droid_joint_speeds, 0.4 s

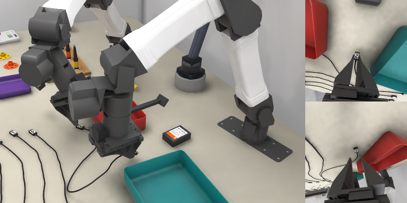R joints 34 44 63 72 61 -78, 407 -9 36, -26 41 -88, -91 -41 8, 28. L joints 17 23 98 56 84 12, 371 175 27, 2 -11 -99, 9 99 -11, 11. Camera 728 663 557, -55 -64 -54, -77 64 3

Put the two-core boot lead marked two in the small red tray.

[0.00, 0.00, 0.20, -0.19, 0.00, 0.00, 0.63, 0.00, 0.00, 0.00, 0.00, 0.00, 0.00, 0.90]
